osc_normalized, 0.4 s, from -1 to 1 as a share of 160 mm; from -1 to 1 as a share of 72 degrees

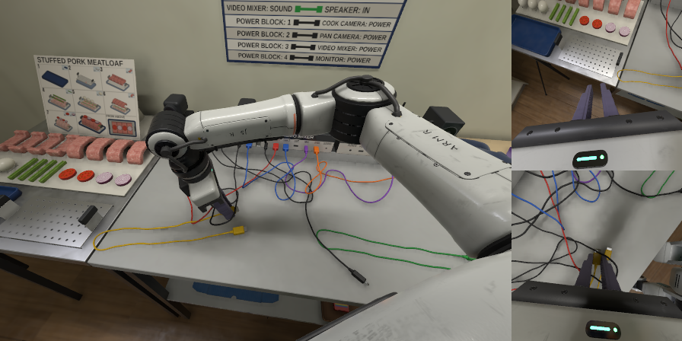R 448 -72 66, 0 -28 -96, -100 3 -1, 19. L 452 360 166, 50 0 -87, 0 -100 0, 20. Base. Head -22 45. Camera 146 -30 505, 66 -26 -71, -37 -93 0

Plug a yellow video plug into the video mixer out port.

[0.009, 0.005, 0.001, 0.078, 0.011, 0.161, 1.00, 0.000, 0.000, 0.000, 0.000, 0.000, 0.000, 0.69, 0.000, 0.000, 0.000, 0.000, 0.000]
